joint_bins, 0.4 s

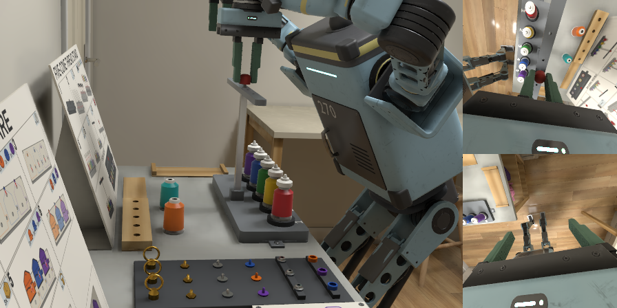R joints 160 35 -90 100 -52 105 -109, 406 -148 336, 0 0 -100, 0 -100 0, 110. L joints 151 52 -96 97 -67 107 -50, 480 305 265, 0 0 -100, 99 -12 0, 21. Torso joints 383. Base. Camera 821 1285 383, -30 -92 -25, -95 30 7

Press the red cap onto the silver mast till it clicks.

128 128 128 127 128 128 128 255 126 130 125 132 126 123 128 23 128 128 128 128
